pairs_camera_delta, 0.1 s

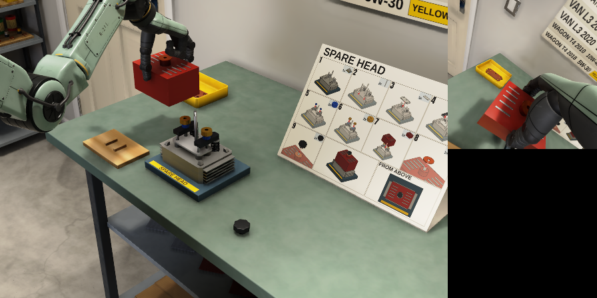R -146 -205 1416, 0 84 54, 72 -37 58, 94, tips 20 0 149, 30 113 150, 8 113 150, -13 50 68. Base. Camera 785, 0 -85 -53

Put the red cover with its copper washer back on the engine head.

position x=+19 y=-7 z=-47 rotation rx=-0.4 ry=-0.1 rz=+0.2 grip=-15 thumb thumb_x=+1 thumb_y=+28 thumb_z=+0 index index_x=-1 index_y=-15 index_z=+1 middle middle_x=+0 middle_y=-14 middle_z=-1 ring ring_x=+0 ring_y=+0 ring_z=-1 | base forward=+0 left=+0 turn_left=+0.0
